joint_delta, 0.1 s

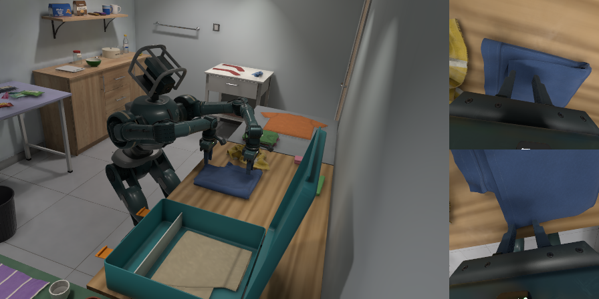R joints 108 4 -97 101 -73 78 78, 335 82 849, -2 6 -100, 29 -95 -6, 35. L joints 106 24 -105 73 -75 89 63, 550 145 855, -2 5 -100, 29 -96 -5, 35. Torso joints 227. Base. Camera 1250 -1069 1646, -52 73 -45, 79 61 9

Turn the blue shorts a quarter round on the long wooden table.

R498572509499509514433505 L501416508415509532500505 B500500500
